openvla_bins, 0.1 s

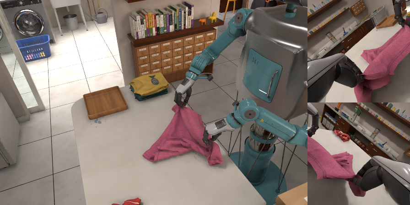R 151 11 1219, 4 88 47, -86 27 -43, 0, tips 16 43 122, 17 57 125, 4 52 123. L 246 166 1035, -4 72 70, 98 -9 15, 0, tips 15 -44 123, 18 -57 125, 3 -52 123. Base. Camera 899, -7 -79 -61

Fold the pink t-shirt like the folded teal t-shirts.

122 119 121 127 128 131 0 128 128 128 128 128 128 128 128 128 122 119 121 128 124 130 0 128 128 128 128 129 127 128 128 128 128 128 128
